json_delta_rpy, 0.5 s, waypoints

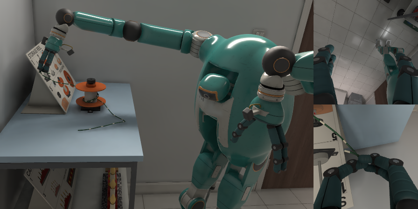R 677 -417 207, 43 9 -90, 35 90 26, 0, tips 0 -4 130, 12 -5 128, -12 3 132. L 315 364 190, 1 0 -100, 0 -100 0, 126, tips 0 75 145, 12 -74 147, -12 -74 147. Base. Camera 897 756 554, -52 -77 -37, -85 52 9

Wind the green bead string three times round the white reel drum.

{"right": {"position": {"x": -39.7, "y": 106.9, "z": -20.0}, "rotation": {"roll": 2.9, "pitch": 15.3, "yaw": 1.9}, "thumb": {"thumb_x": 0.0, "thumb_y": 14.8, "thumb_z": -13.0}, "index": {"index_x": 0.0, "index_y": -5.2, "index_z": -6.0}, "middle": {"middle_x": 0.0, "middle_y": -16.0, "middle_z": -11.0}}, "left": {"position": {"x": 0.2, "y": 0.4, "z": 0.1}, "rotation": {"roll": -0.2, "pitch": 0.5, "yaw": 0.0}}, "base": {"forward": -0.3, "left": 0.7, "turn_left": 0.0}}
